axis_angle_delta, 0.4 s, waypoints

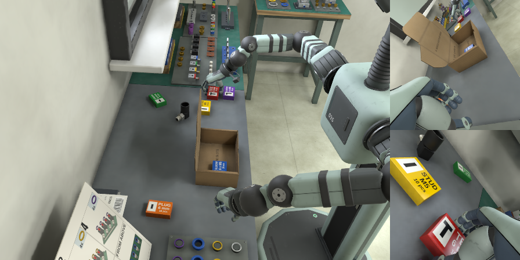R 422 -514 13, 0 0 -100, 98 -21 0, 45, tips 13 7 104, 18 65 105, 3 64 105, -11 64 102. L 503 215 129, -1 -1 -100, -33 94 0, 24, tips 13 -21 104, 17 -58 105, 4 -58 105, -10 -58 102. Base. Camera 700 781 936, -12 -75 -66, -99 13 3

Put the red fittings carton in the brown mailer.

right position: 0.0 0.1 5.3; gripper: 3.1; thumb: 0.0 1.2 -0.1; index: 0.0 -0.7 -0.1; middle: 0.0 -0.4 -0.1; ring: 0.0 -0.3 -0.1
left position: 0.0 0.0 0.0; rotation: -0.80 -0.60 0.01 0.1; gripper: 2.5; thumb: 0.0 0.0 0.0; index: 0.0 0.0 0.0; middle: 0.0 0.1 0.0
base: 0.0 0.0 0.0
